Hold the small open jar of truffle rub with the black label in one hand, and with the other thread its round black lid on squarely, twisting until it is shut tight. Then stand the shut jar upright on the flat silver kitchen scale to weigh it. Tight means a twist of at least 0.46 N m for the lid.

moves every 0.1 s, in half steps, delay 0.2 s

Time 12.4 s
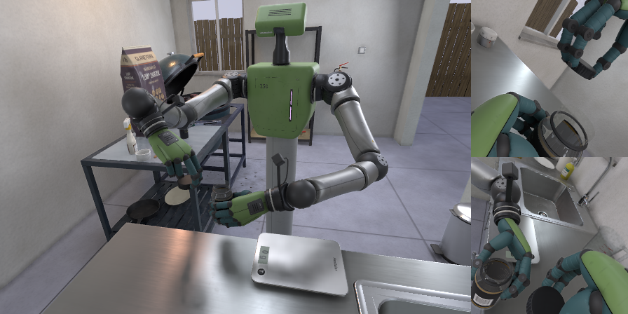C526 R469579392510599506574496433041t515518624i523573625m505575625r490543556l478542551e451565479 L489605400435534568572500569050t513487624i521423625m504420625r487421622l472426609e607600431

R536496523496462500500e502488496 L522502524500520500500
R534500523496464498500e492484503 L515502517500514500500
R532504524496464498500t507543484e492486503 L507500509
R532506522494464500500e496488500
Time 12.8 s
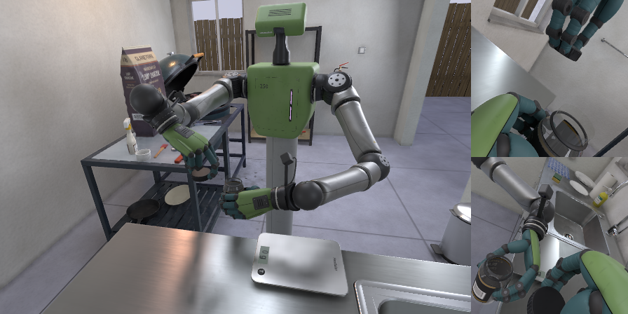C526 R477577397508600506590496457041t511518624i523572625m507575625r490543556l478542551e453563477 L497606409450534580585500553050t514487624i521423625m504420625r487421622l472426609e609601432

R532508522494464500500e500492500
R532508524494464500500e500490500
R534506523494464500500e498486498
R532506522494464500500e502488498
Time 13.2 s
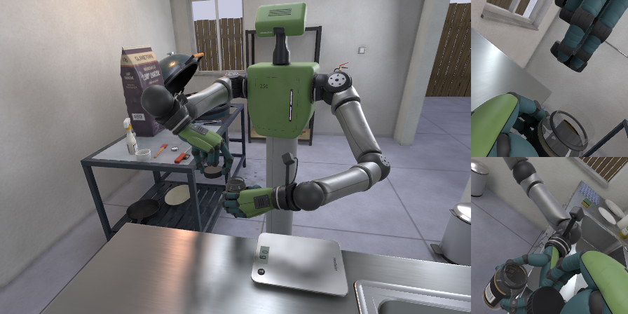C526 R484579402506600504598495483041t512517624i523572625m507575625r490543556l478542551e452561478 L498606410452534581586500551050t514487624i521423625m504420625r487421622l472426609e609601432

R532508522494462498500t507543484i498478494e504488496 Lt504456486
R532508522494464498500e506490496
R527504518496470500500e506488496
R523504516496476500500e504488496
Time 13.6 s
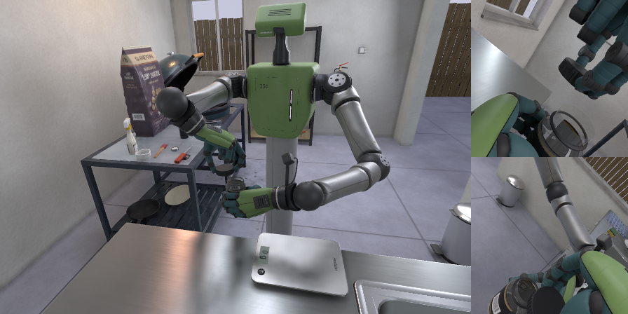C526 R492580406505600500599495512041t512517624i524572625m507575625r490543556l478542551e452558477 L498606410452534581586500551050t514487624i521423625m504420625r487421622l472426609e609601432

R517504513498482500500e502492498
R509502507498488500500t507543484
R504500504
R502500502500498500500
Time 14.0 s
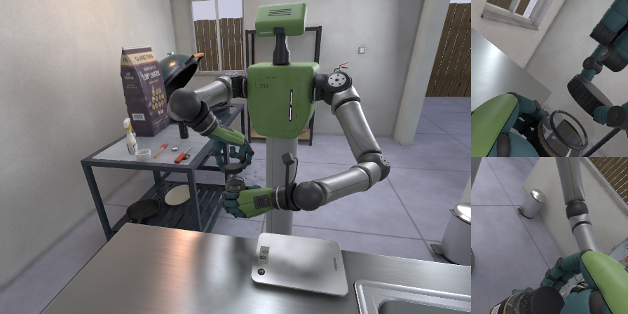C526 R497582410505600498595496531041t513517624i524572625m507575625r490543556l478542551e453556477 L498606410452534581586500551050t514487624i521423625m504420625r487421622l472426609e609601432

hold
hold
R498512506496500500500
R497522512492500501500
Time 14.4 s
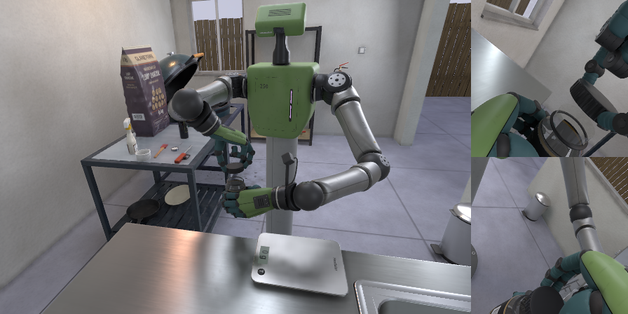C526 R498582410505600498594496534041t516517624i524572625m507575625r490543556l478542551e454556477 L498606410452534581586500551050t514487624i521423625m504420625r487421622l472426609e609601432

R495522510
R498516502498500500500
R502510498
R502508498
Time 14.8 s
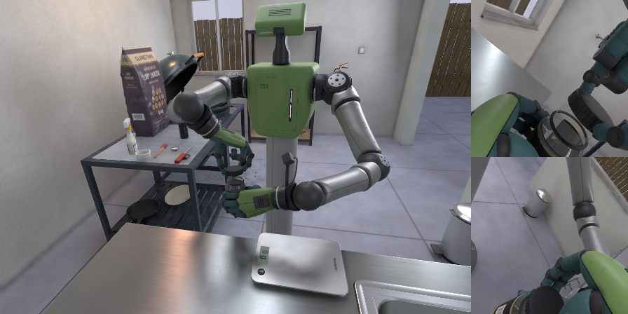C526 R497585412504600494594498534041t516517624i524572625m507575625r490543556l478542551e450559479 L498606410452534581586500551050t514487624i521423625m504420625r487421622l472426609e609601432

R504506494
R505504490
R503502490504500502500
R502504494508500505500
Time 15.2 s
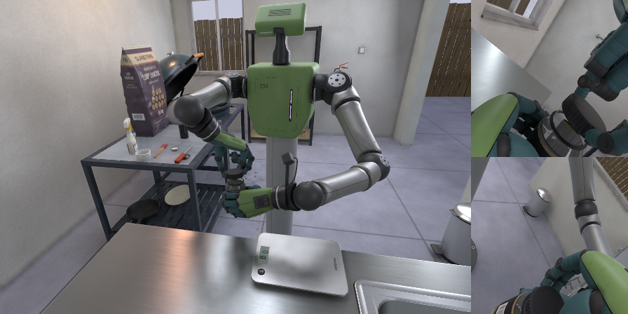C526 R497587411504600494594498534041t516517624i524572625m507575625r490543556l478542551e451560479 L498606410452534581586500551050t514487624i521423625m504420625r487421622l472426609e609601432

R502506494514500505500
R502506496516500505500
R502508498517500507500 Lt504456486r500507499
R500508500516500505500
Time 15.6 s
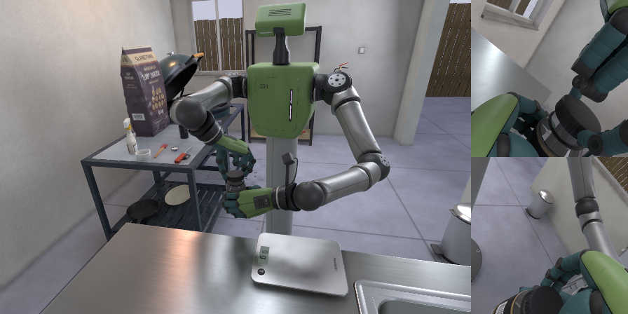C526 R498588410502600501594498534041t517517624i524572625m507574625r490543556l478542551e456558475 L498606410452534581586500551050t514487624i521423625m504420625r487421622l472426609e609601432

R498506500512500503500
R498506502506500502500 L500498500
L500496500500500500500
hold
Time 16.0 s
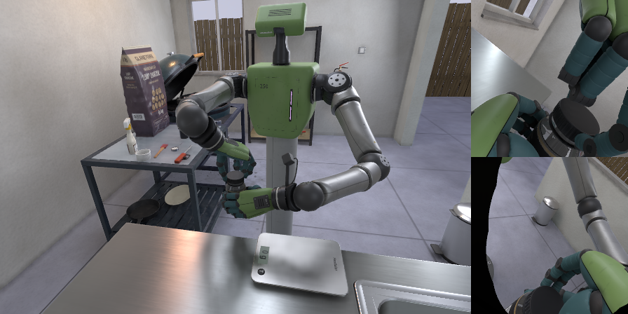C526 R498589410499599512594497534041t517517624i524572625m507574625r490543556l478542551e462556472 L498606410452534581586500551050t515487624i521423625m503421625r487421622l472426609e609601432

R500504500
hold
R500504500500502500500
R500504500500508500500 L500498498500496500500
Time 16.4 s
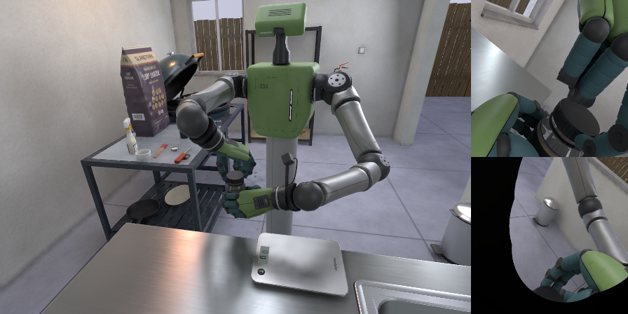C526 R498589410498599513594497534041t517517624i524572625m507574625r490543556l478542551e463556472 L498606410452534581586500551050t515487624i521423625m503421625r487421622l472426609e609601432

R500504500500516500500 L500498500500494500500e514496499
R500506502500526500500 L502498500500490500500
R500504502500534500500 L502498500500488500500
R500504500500538500500 L500498500500486500500
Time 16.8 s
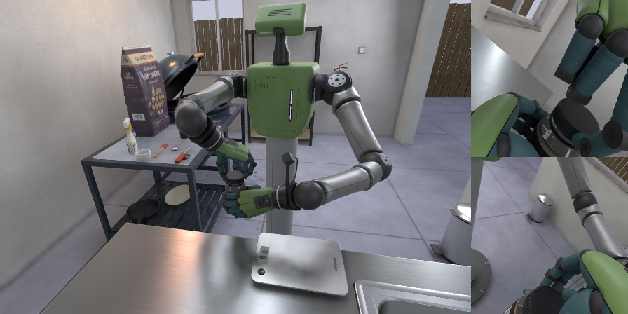C526 R498589410499599513597498525041t517517624i524572625m507574625r490543556l478542551e461557473 L498606410450534579585500553050t515487624i521423625m503421625r487421622l472426609e610601432

R500504500500538498500e454512528 L500498500500486500500
R500506500500538498500t502544484m499478492 L502500500500486500500
R500504500500538500500 L500498502500486500500
R500504500500538500500 L502498502500484500500
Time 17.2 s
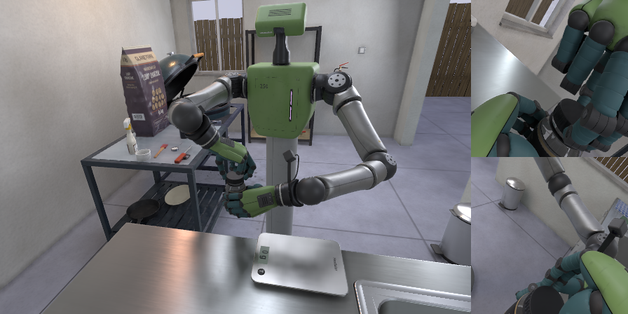C526 R498589410503599513600498498041t517517624i524572625m507574625r490543556l478542551e452560478 L498606410442534574579500562050t515487624i521423625m503421625r487421622l472426609e615601433

R500504502498538498500 L502498500500486500500
R500504500498540498500 L500500500500486500500
R498504500500538500500 L500500502500486500500
R500504500500538500500 L502500502500486500500
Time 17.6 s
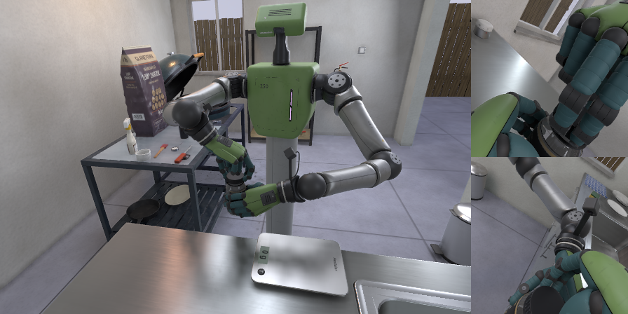C526 R498589410506599511595498470041t515517624i524572625m508575625r490543556l478542551e444562484 L498606409434534567571500570050t515487624i521423625m503421625r487421622l472426609e620601434

R500504500498538498500 L500498502500486500500
R500504500498538498500e472498526 L500500502500486500500
R500504500500538500500 L500498502500486500500
R502502500500538500500 L500498502500484500500
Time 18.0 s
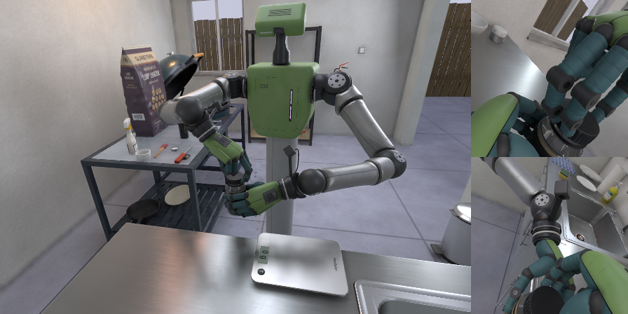C526 R498589410508599509585498448041t515517624i524572625m508575625r490543556l478542551e438563489 L498606409428534561564499576050t515487624i521423625m503421625r487421622l472426609e624600435

R500504500498538498500 L500500502500484500500
R500502502498538498500 L500500500500486500500e514486497
R500502500498536498500t505544484m498478492 L500498500500488500500e512488497
R500502500498522500500 L500498500500492500500e506494500
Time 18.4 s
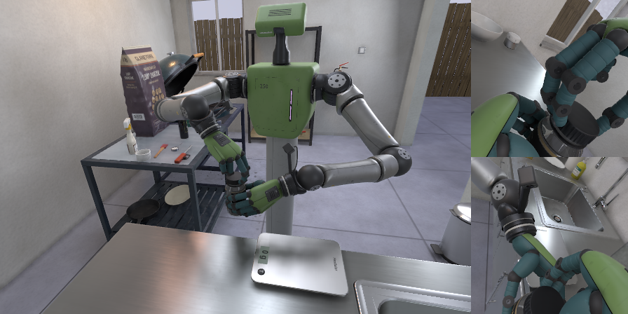C526 R498590410510599506565498424041t515517624i524572625m508575625r490543556l478542551e434562493 L498606409421534551554499584050t515487624i521423625m503421625r487421622l472426609e627598435

hold
hold
hold
R502502500500516498500 L500500502500494500500
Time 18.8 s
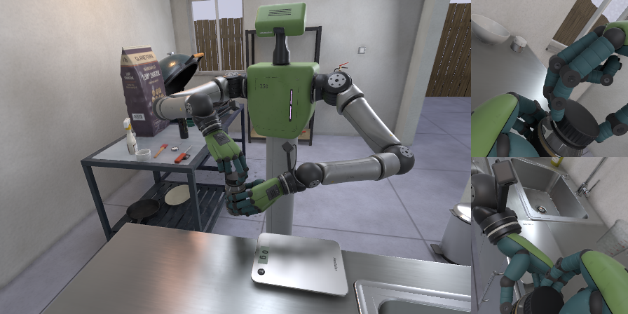C526 R498590409511599505554498416041t516517624i524572625m507575625r490543556l478542551e432560495 L497606409419534548550499586050t515487624i521423625m503421625r487421622l472426609e629597434

R502502500500532498500 L500500502500488500500
R500502502498536500500 L500500502500486500500
R500502500498536500500 L500498502500484500500
R500502500498538500500 L500500502500484500500
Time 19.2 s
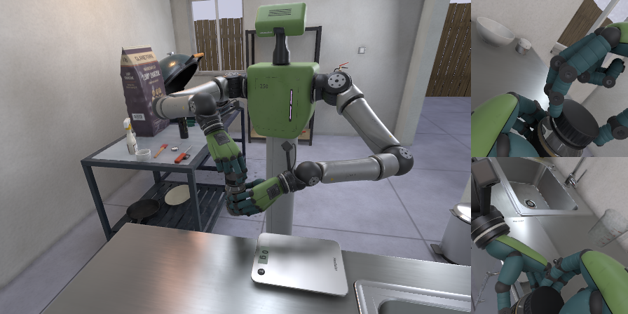C526 R498590409512599503541498409041t516517624i524572625m507575625r490543556l478542551e432560496 L498606409417535543546499589050t515487624i521423625m503421625r487421622l472426609e629598435

R500502500498538500500 L500498500500486500500
R500500500498536500500e502488496 L500498500500486500500
R500502500500536500500 L500500502502484502500
R500502500500536500500 L502500502502486502500
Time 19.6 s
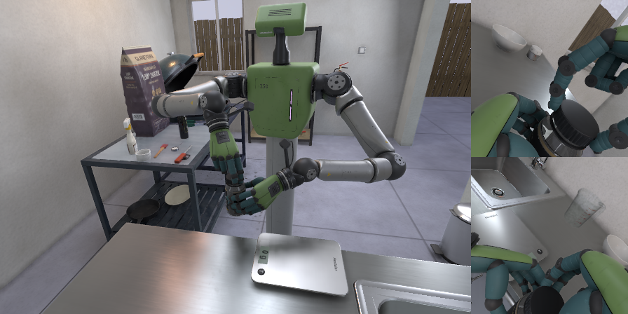C526 R498590409512599499513497401041t516517624i524572625m507575625r490543556l478542551e431558496 L497606409413535534536500593050t514487624i521423625m503421625r487421622l472426609e628605440

R500502500498538500500 L502500500500486500500
R500500500498538502500 L500498500500486500500
R498500500500536502500 L500498502500486500500e486526523
R500502500500536500500 L500500502502486500500e486524523
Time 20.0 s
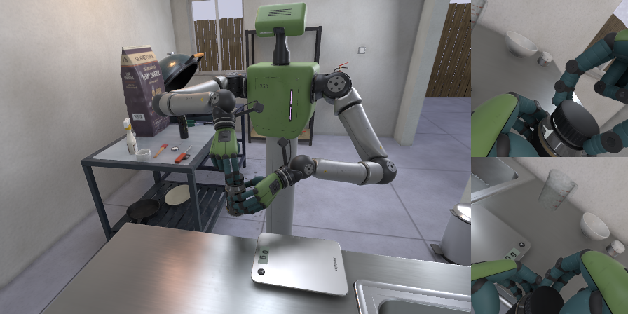C526 R498590409511599496485497401041t516517624i524573625m507575625r490543556l478542551e433556494 L497606409409535524526500597050t514487624i521423625m503421625r487421622l472426609e625613446

R500502500498536500500 L502500500502486500500e484526523
R500502500498538502500 L502500502500484500500e482526526
R500500500500538502500 L502498502500484500500e480524526
R498500500500536500500 L500500502502486500500
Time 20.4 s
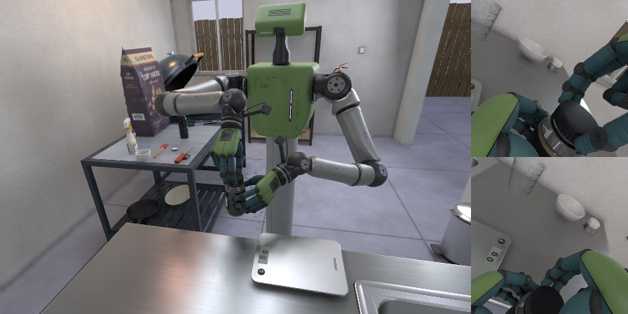C526 R498590409509599492459497409041t516517624i524573625m507575625r490543556l478542551e437555490 L497606409407535514515499599050t514487624i521423625m503421625r487421622l472426609e622619452

R498502500500536500500 L500500500502486500500
R500502502500536502500 L500500502500486500500
R500500502498536502500t502543484i497477493e528492478 L502500502500486500500
R500500500498536502500e528492478 L502500500502486502500
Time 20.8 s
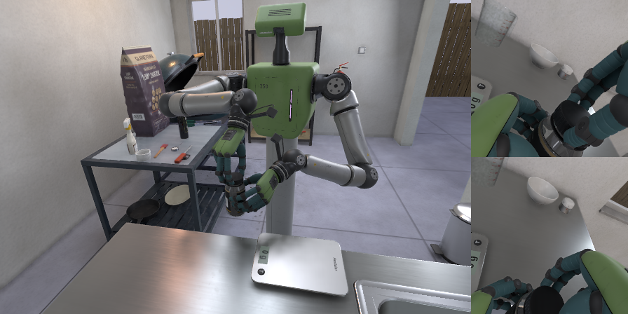C526 R497590409507599490435497424041t517517624i524573625m507575625r490543556l478542551e442555485 L497606409406535504504499600050t514487624i521423625m504421625r487421622l472426609e617624457

R500500500500536500500e528482480 L500498500502486502500
R500500500500536500500e529464482 L502500500502486500500
R498500502500538502500e529452482 L500500502500486500500
R500500502500538502500e533452483 L500500502500486500500
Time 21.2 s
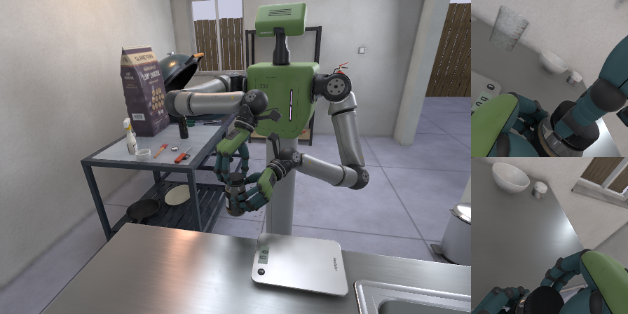C526 R497590409504599489416497445041t516517624i524572625m507575625r490543556l478542551e448553480 L497606409406535494493499600050t514487624i521423625m504421625r487421622l472426609e612628463

R500500502500536502500e533454485 L502500500502486500500
R498500500500536500500e535454487 L502500500502486500500
R498500500500538500500e537456487 L502500502502486500500
R498500502500536502500e539458489 L500500502502486500500
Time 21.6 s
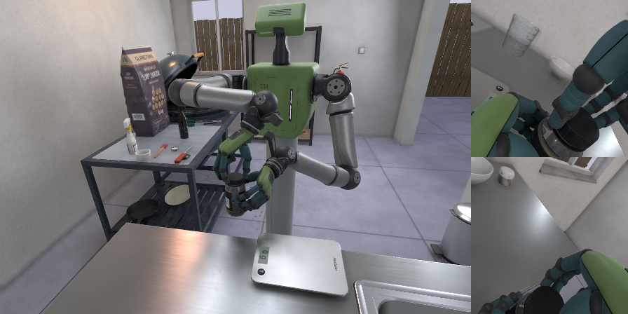C526 R497590409500599488404496471041t516517624i524572625m507575625r490543556l478542551e455542476 L497606409408535484483499599050t514488624i521424625m504421625r487421622l472426609e607631468

R498500502500536502500e541460489 L500500500502484500500e481506512
R498500502500538500500e541464491 L502500500500484500500e486502503
R498498500500538500500t508544484e537480489 L502498500500484500500e488500501
R500498502500534502500e525510488 L502500500502486502500t507454486m501514497r501508498e488500499
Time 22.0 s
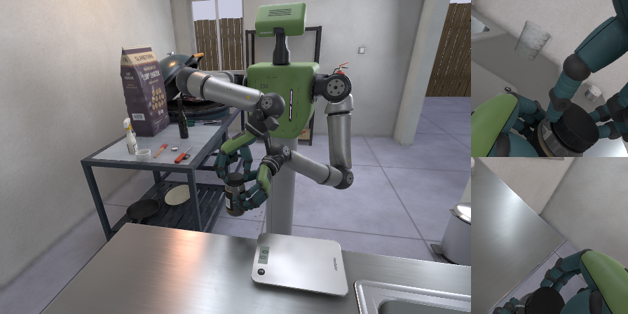C526 R497590409496599488400496498041t512517624i524571625m507575625r490543556l478542551e463533474 L497606409410535474472499596050t513488624i521424625m504421625r487421622l472426609e602633472

R500500502500528502500e515528487 L502500498502488500500e492498497
R498502502500522500500t516544484e511524491 L502502498502490500500e493498492
R498502502500518500500t520544484m497476491 L502502498502492500500t510453486i498521495r500507499e497496490
Li498521494l500503500e498498494
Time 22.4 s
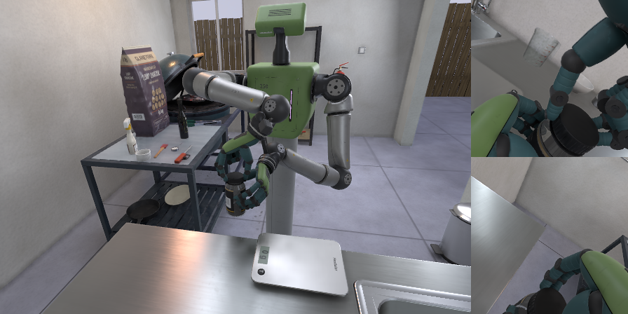C526 R497590409493599489402496521040t503518623i525569625m509576626r490543556l478542551e469533471 L497605409412535467465499594050t511488624i522425625m505421626r488420622l472426609e600633471

Rt524544484 Lt512453485
R498500502502504500500
Rt526545483i495480493m497475490
Lt513453485l500501500
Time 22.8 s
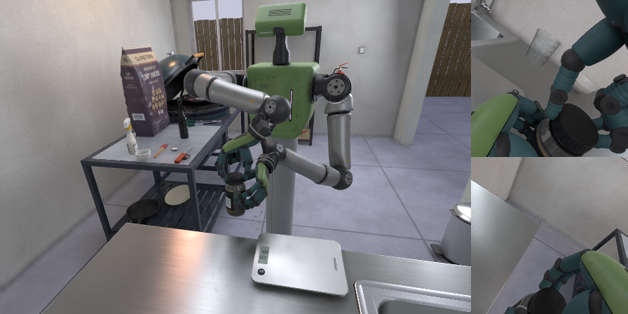C526 R497590409493599489403496525040t503518623i526569625m508576626r490543556l478542551e470535471 L497605409412535466464499593050t511488624i521425625m505421626r488420622l472427609e600632470

Rt518535491i496485495m498481493
R498498500500504500500t507512499i499495499m500493499
R498498500500502500500t500499500i501500500m501500500
Ri500502500m500502500
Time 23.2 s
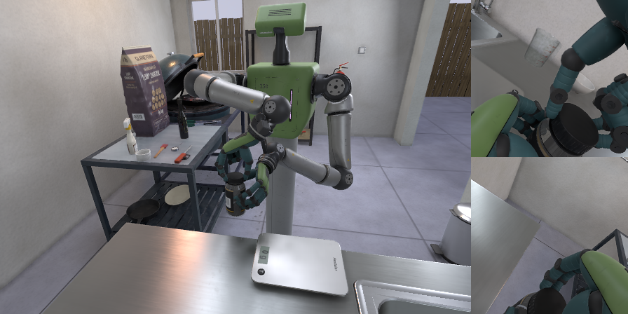C526 R497590409493599490403496525040t503517623i525569625m508576626r490543556l478542551e470535471 L497605409412535467464499593050t512488624i521425625m505421626r488420622l472427609e601632470

R498500502500502500500t502499500i500503500m500502500
R500500502t502500500i499503500m500503500
R500498502t501497500i500506500m500506500r500499501l500499501 Li499523494r500505499
Rt506494500i499511500m499510499r500500503l500500503 Lt501454485i499524494r500505499
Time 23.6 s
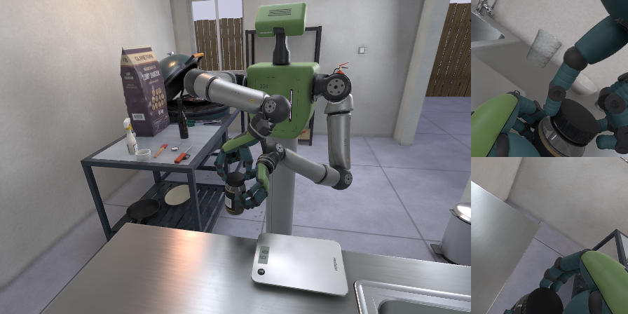C526 R497590409493599489403496525047t504512623i526571625m508578626r490543556l478542551e470534471 L498606409413535465462499593050t521488624i520424625m504422625r488424621l472428609e600632470

R500494500500498500500t510489500i499515500m499514499r500498506l500499504
R500480500500496500500t509490501i498514500m498512500r500499503l501498506 Lt498455486i500525494r501505499
R498462500500492498500t505495501m499506500r501497504l501498504 Lt497455486
R494446502500484498500t502500501m499500500r500498503e487448519
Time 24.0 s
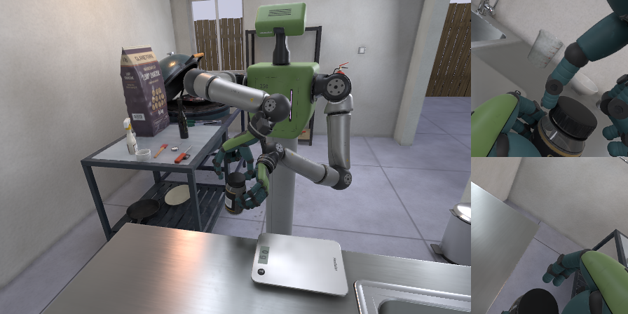C526 R497589409493599489403495524069t512504623i525585625m507590625r490541561l478541555e470534471 L498606408413535465462499592049t523487624i519423625m504422625r487425621l472428609e600632470

R491438507500476498500m500497500r500499503l500500502e484424529 Lt496455486
R483452513500470500500r500500502e471430536
R473474518500466500500m500499500e453454540 L502500500t496455486
R468488521500464498500r500501501l501499501 L507500491
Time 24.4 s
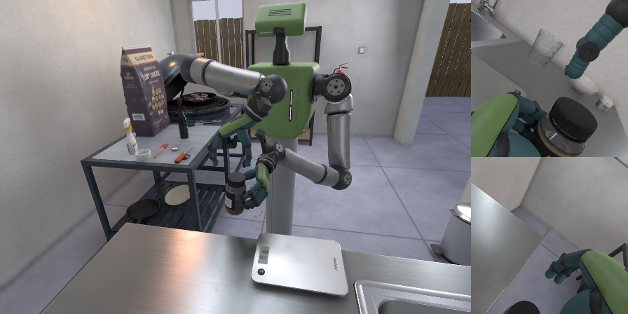C526 R495577410495599488401497511075t515502625i524591625m506592625r490539564l478540559e467524475 L498606409413535465462499593050t520487625i519423625m504422625r487425621l472428609e600632470

R468494521500464498500r500501501 L517498483
R470498520500464500500 L530496470500498500500
R468498521500462500500 L543496457t498455485i501524494r501506499e538488477
R468496521500464500500 L554496446500498498500e554482470
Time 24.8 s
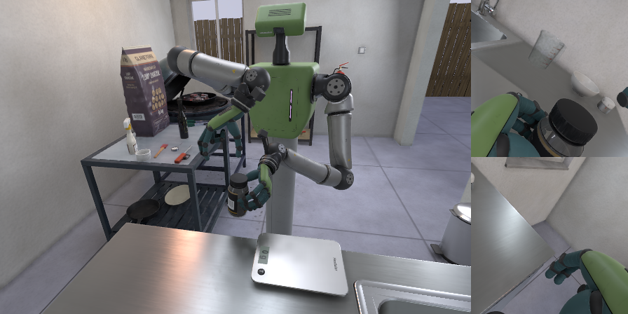C526 R489574415499599487401497483074t515502625i524591625m506592625r490540566l479539560e456517483 L500605406413535465462499592050t518487625i519423625m504422625r487424621l472428609e601632469

R470496520500464500500 L563496437e558478469
R470496522500464500500 L567496433498498498500e560476473
R468496523500464500500 L567496433
R468498521500464500500e446520550 L565494435500498498500
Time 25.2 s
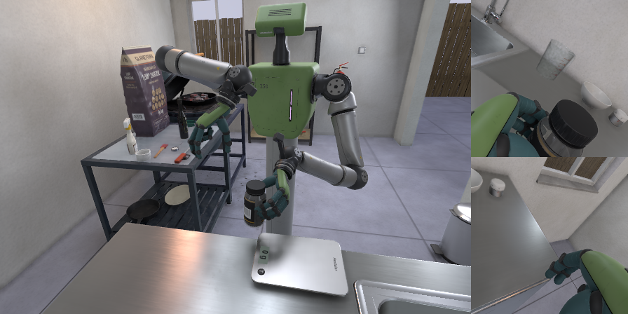C526 R482574420502599488410497456074t515502625i524591625m506592625r490540566l479539560e443516493 L513605393414536463461499592050t516487624i521423625m504421626r488422622l472428609e611629463

R469498518500466500500 L567494435
R471498518500470500500 L565498435500498498500e554468478
R477496516500474500500 L563502437
R483498511500480498500 L554512446500498498500
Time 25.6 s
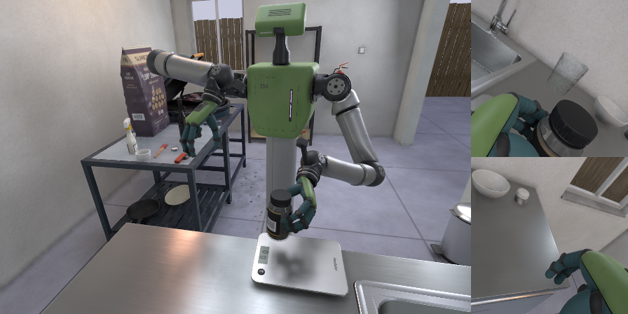C526 R475573424505599488425496434074t515502625i524591625m506592625r490540566l479539560e431520505 L527604378415536463460500592050t515487624i521423625m504421626r488422622l472428609e624623458

R489500507500486498500 L545524456
R494500504500492500500 L532530469
L520530478
L511526487
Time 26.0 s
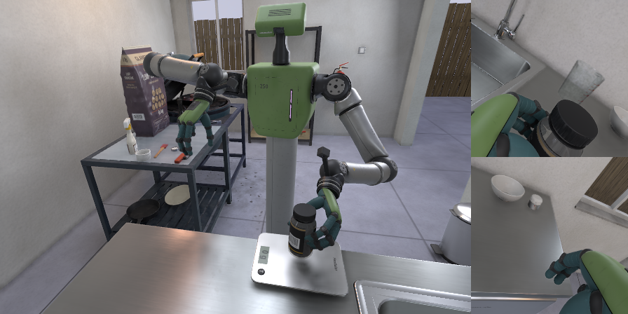C526 R472573427507599489435496424074t515502625i524591625m506592625r490540566l479539560e426522513 L538607367415537462459501591050t515487624i521423625m504421626r488422622l472428609e633618456

L508520493e506500504
L504516498e506498504
L502510498
L502506498
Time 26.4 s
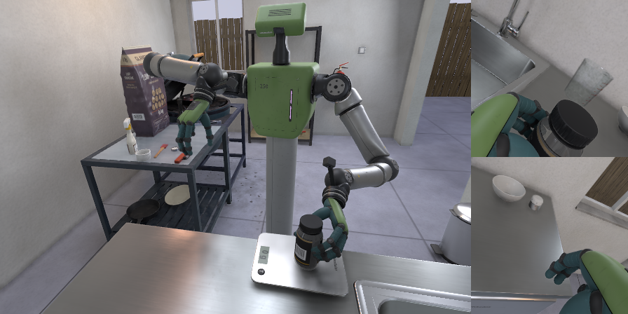C526 R472573427507599489435496424074t515502625i524591625m506592625r490540566l479539560e425522513 L540612364415537462459501591050t515487624i521423625m504421626r488422622l472428609e634617457

hold
L502506500
hold
Lt499465491i499518496m501511497r500505499
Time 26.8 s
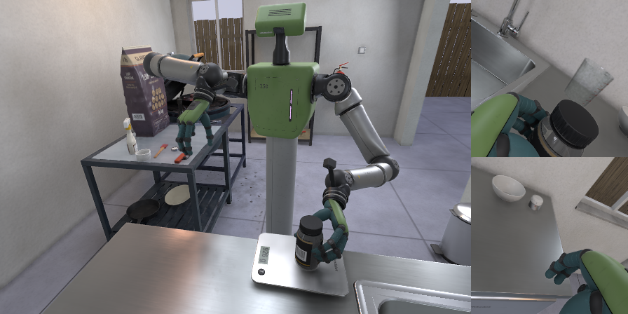C526 R472573427507599489435496424074t515502625i524591625m506592625r490540566l479539560e425522513 L540612364415537462459501591050t515487624i521423625m504421626r488422621l472428609e635617457

L500502500t499488499i499506499m500504499r500502500
L500500500t500501500i500499500m500499500r500499500l500499500
L500500500500500500500t500501500r500499500l500498500
Lt500501500i500498500m500498500r500498500l500497500
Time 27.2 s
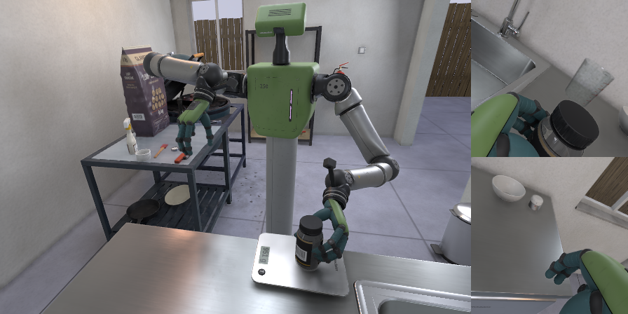C526 R472573427507599489435496424074t515502625i524591625m506592625r490540566l479539560e425522513 L541612364416537462459501591052t515489625i521423625m504421625r488421622l472428609e635617457

Lt500501500i500498500m500498500r500497500l500497500
Lt500504499i500494500m500494500r500494500l500493500
Lt500508499i500490500m500490500r500490500l500485500
Lt500511500i500486500m500486500r500486500l500483498
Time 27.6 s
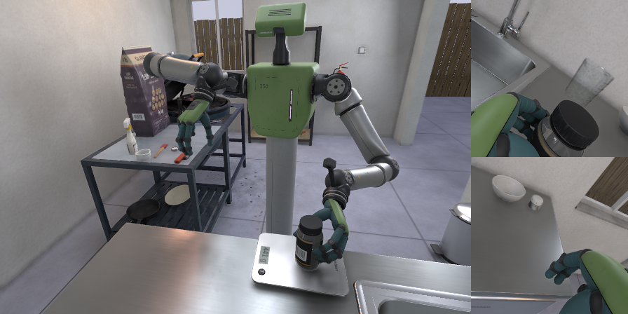C526 R472573427507599489435496424074t515502625i524591625m506592625r490540566l479539560e425522513 L541612364415537462459501591057t515491624i521420625m504418625r488419622l472424609e635617457

Lt500512500i500485500m500484500r500484500l500486496
L502500500t500511500i500486500m500486500r500486500l500488495
L510498505i500492500m500493500r500493500
L523496510t500503500m500499500l499493497
